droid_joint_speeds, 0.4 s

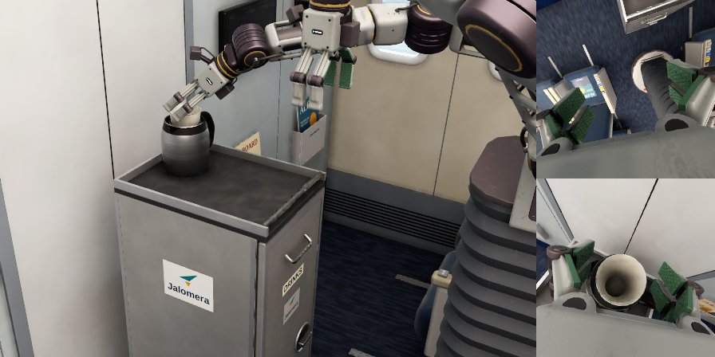R joints 98 -2 -112 42 -99 42 -136, 877 59 1174, 72 16 -68, 21 -98 0, 94. L joints -12 131 34 116 133 -87 42, 435 263 1347, 0 0 -100, 0 -100 0, 112. Torso joints 469. Camera 49 1181 1710, 41 -78 -47, -88 -48 3

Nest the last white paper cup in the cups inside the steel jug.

[0.05, 0.05, -0.01, 0.12, -0.02, 0.02, 0.07, 0.14, 0.00, 0.00, 0.00, 0.00, 0.00, 0.00, 0.00, 0.00, 0.000]
